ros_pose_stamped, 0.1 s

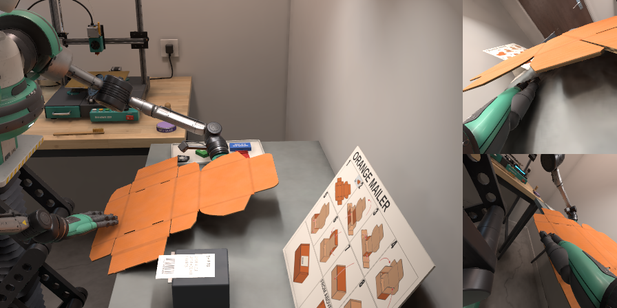R 218 -93 805, 12 25 -96, 44 86 28, 28, tips 56 104 74, 27 143 97, 4 151 105, -17 144 98, -40 124 84. L 571 131 815, 12 -36 -93, -31 87 -38, 29, tips 55 -104 74, 27 -144 97, 5 -153 102, -18 -144 97, -40 -123 85. Base. Camera 610 -1205 1571, -1 91 -41, 100 1 -1
right_pose: {position: {x: 0.2180, y: -0.0929, z: 0.8048}, orientation: {x: 0.231, y: 0.963, z: 0.138, w: 0.029}}
right_gripper: {position: 0.0285}
right_thumb: {thumb_x: 0.0558, thumb_y: 0.1038, thumb_z: 0.0742}
right_index: {index_x: 0.0270, index_y: 0.1434, index_z: 0.0968}
right_middle: {middle_x: 0.0044, middle_y: 0.1513, middle_z: 0.1049}
right_ring: {ring_x: -0.0172, ring_y: 0.1444, ring_z: 0.0976}
right_little: {little_x: -0.0403, little_y: 0.1241, little_z: 0.0840}
left_pose: {position: {x: 0.5705, y: 0.1315, z: 0.8147}, orientation: {x: -0.164, y: 0.968, z: -0.189, w: 0.030}}
left_gripper: {position: 0.0294}
left_thumb: {thumb_x: 0.0553, thumb_y: -0.1039, thumb_z: 0.0742}
left_index: {index_x: 0.0266, index_y: -0.1436, index_z: 0.0972}
left_middle: {middle_x: 0.0047, middle_y: -0.1528, middle_z: 0.1022}
left_ring: {ring_x: -0.0180, ring_y: -0.1444, ring_z: 0.0973}
left_little: {little_x: -0.0399, little_y: -0.1226, little_z: 0.0853}
base: {forward: 0.0000, left: 0.0000, turn_left: 0.000}

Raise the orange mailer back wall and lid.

right_pose: {position: {x: 0.2256, y: -0.0878, z: 0.8325}, orientation: {x: 0.240, y: 0.961, z: 0.135, w: 0.029}}
right_gripper: {position: 0.0281}
right_thumb: {thumb_x: 0.0560, thumb_y: 0.1040, thumb_z: 0.0743}
right_index: {index_x: 0.0269, index_y: 0.1429, index_z: 0.0976}
right_middle: {middle_x: 0.0040, middle_y: 0.1534, middle_z: 0.1011}
right_ring: {ring_x: -0.0173, ring_y: 0.1429, ring_z: 0.0993}
right_little: {little_x: -0.0405, little_y: 0.1239, little_z: 0.0847}
left_pose: {position: {x: 0.5713, y: 0.1271, z: 0.8142}, orientation: {x: -0.162, y: 0.969, z: -0.186, w: 0.032}}
left_gripper: {position: 0.0291}
left_thumb: {thumb_x: 0.0553, thumb_y: -0.1038, thumb_z: 0.0742}
left_index: {index_x: 0.0266, index_y: -0.1439, index_z: 0.0971}
left_middle: {middle_x: 0.0043, middle_y: -0.1522, middle_z: 0.1028}
left_little: {little_x: -0.0400, little_y: -0.1226, little_z: 0.0845}
base: {forward: 0.0002, left: 0.0002, turn_left: 0.000}
